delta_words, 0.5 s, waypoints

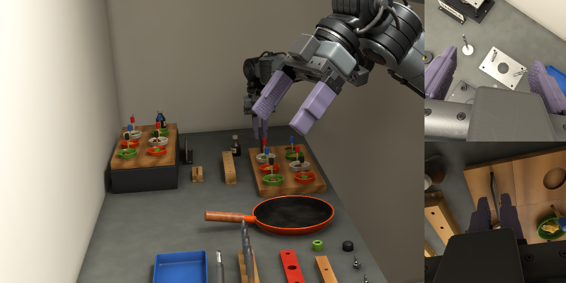R 108 596 1921, 0 100 0, 100 0 3, 16. L 82 253 897, -63 71 -32, -45 0 90, 94. Base. Camera 673, -2 30 95, 100 7 0

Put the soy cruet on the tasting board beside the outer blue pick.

R left 22 up 14 away 9 tipnear 2 cw 23 tipleft 1 open 32 B500500500
